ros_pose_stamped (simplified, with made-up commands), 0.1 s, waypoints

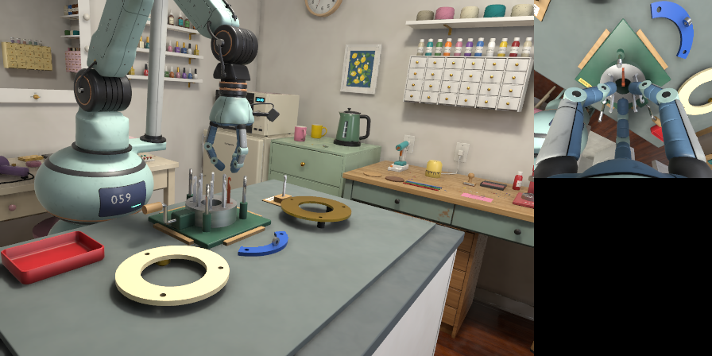R 478 27 152, 1 0 -100, 26 -97 0, 23, tips 0 -20 147, 17 9 147, -17 10 146. Base. Camera 1036 -553 334, -59 76 -25, 78 63 7
pose: {position: {x: 0.4780, y: 0.0274, z: 0.1520}, orientation: {x: -0.991, y: -0.131, z: -0.004, w: 0.001}}
gripper: {position: 0.0227}
thumb: {thumb_x: 0.0000, thumb_y: -0.0197, thumb_z: 0.1466}
index: {index_x: 0.0165, index_y: 0.0095, index_z: 0.1466}
middle: {middle_x: -0.0168, middle_y: 0.0096, middle_z: 0.1464}
base: {forward: 0.0000, left: 0.0000, turn_left: 0.000}

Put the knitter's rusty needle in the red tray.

pose: {position: {x: 0.4780, y: 0.0274, z: 0.1320}, orientation: {x: -0.990, y: -0.138, z: -0.003, w: 0.001}}
gripper: {position: 0.0231}
thumb: {thumb_x: 0.0000, thumb_y: -0.0198, thumb_z: 0.1466}
index: {index_x: 0.0168, index_y: 0.0098, index_z: 0.1467}
middle: {middle_x: -0.0171, middle_y: 0.0099, middle_z: 0.1465}
base: {forward: -0.0002, left: -0.0004, turn_left: 0.000}
